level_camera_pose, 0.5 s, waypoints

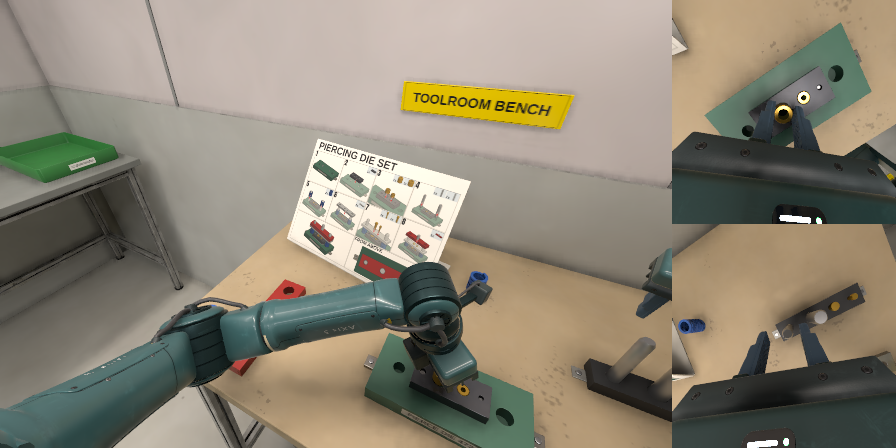R 483 358 276, 25 93 27, 74 0 -68, 42. L 173 464 257, 31 95 9, 29 0 -96, 24. Base. Camera 1389, 0 57 82, 100 0 0
R621590319525593527574500432042 L543616314531595509529500404024 B500500500

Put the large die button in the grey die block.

R621589319 L543618314531595509529499404000
